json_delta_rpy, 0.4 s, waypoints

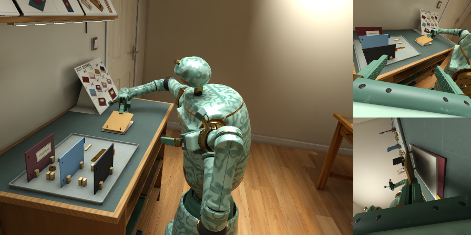R 464 -368 55, 15 96 -24, -9 -22 -97, 3. L 301 307 245, 46 -83 -32, -87 -49 1, 110. Base. Camera 519 1095 632, -23 -90 -37, -97 21 11

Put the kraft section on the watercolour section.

{"right": {"position": {"x": 0.1, "y": -1.0, "z": 0.6}, "rotation": {"roll": -0.2, "pitch": 0.0, "yaw": 0.0}, "grip": 0.27}, "left": {"position": {"x": -0.2, "y": 0.1, "z": 0.2}}, "base": {"forward": -0.1, "left": 0.0, "turn_left": 0.0}}
